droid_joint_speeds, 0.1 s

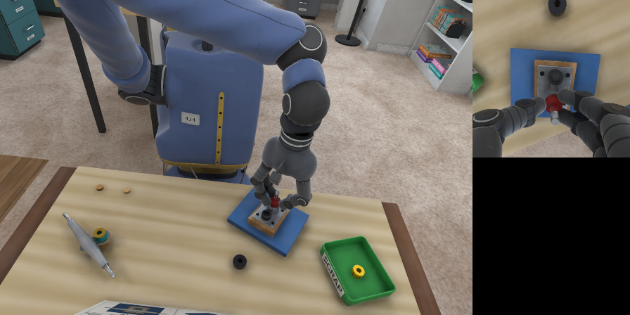R joints 143 2 -107 100 -64 50 -45, 574 198 93, -1 -1 -100, -55 -84 1, 14, tips 0 -18 176, 15 18 178, -15 18 178. Torso joints 225. Camera 1000 58 625, -72 6 -69, 0 100 8

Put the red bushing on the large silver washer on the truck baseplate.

[0.06, -0.01, -0.08, 0.02, 0.14, 0.03, 0.06, 0.88, 0.000, -0.028, 0.005, 0.000, 0.012, 0.001, 0.000, 0.012, 0.002, 0.007]
